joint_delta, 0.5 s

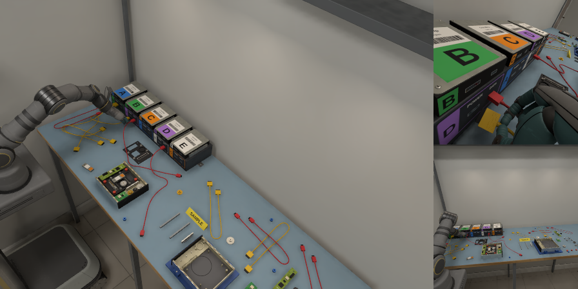R joints 9 54 36 85 97 -62 -24, 610 56 30, 41 13 -90, 14 -99 -8, 0, tips 15 33 91, 16 45 93, 5 37 53. Torso joints 563. Base. Camera -26 -1078 1203, 54 45 -72, 71 -70 10

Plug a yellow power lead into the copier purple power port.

R581498553504572580438500t501510494i501491495m500500500 B500500500
